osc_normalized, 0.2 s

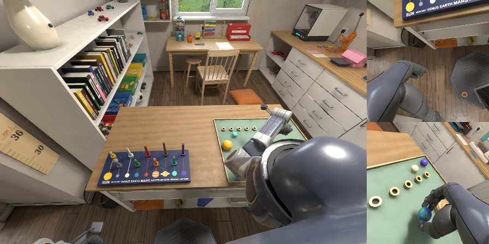R 303 -728 86, 0 0 -100, -3 -100 0, 25, tips 15 24 124, 24 64 126, 6 65 125, -10 42 58, -21 41 53. L 187 213 136, -52 -9 -85, -84 -14 53, 96, tips 15 12 123, 21 -106 124, 4 -106 125, -13 -107 122, -28 -104 102. Base. Head -26 48. Camera 102 -37 729, 60 -30 -74, -45 -90 0

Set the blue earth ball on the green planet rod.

[0.033, 0.126, 0.159, 0.002, 0.000, 0.087, 0.78, 0.000, 0.006, 0.000, 0.000, 0.000, 0.000, 0.000, 0.000, 0.000, 0.000, 0.000, 0.000, 0.001, 0.003, -0.006, 0.000, 0.000, 0.000, 0.000, 0.000, 0.000, -1.00, 0.000, 0.000, 0.000, 0.000, 0.000, 0.000, 0.000, 0.000, 0.000, 0.000, 0.000, 0.000, 0.000, 0.000, 0.000, 0.000, 0.000, 0.000, 0.000, 0.000]
